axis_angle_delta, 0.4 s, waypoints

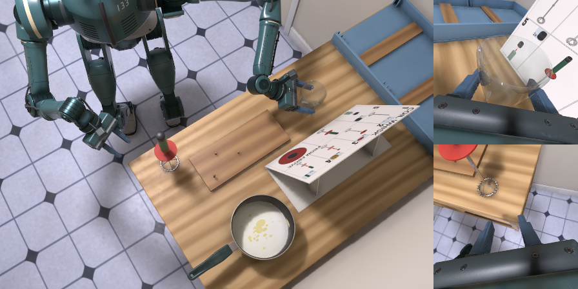R 492 -39 90, 39 48 -78, 77 -64 -1, 45. L 452 616 89, 22 87 -44, 97 -24 0, 82. Base. Camera 975 158 1331, -32 8 -94, 21 98 1

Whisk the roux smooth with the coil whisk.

right position: 0.0 0.0 0.0
left position: 0.0 0.0 -0.4; rotation: -0.61 0.79 -0.01 0.5; gripper: 10.9
base: 0.0 0.0 0.0
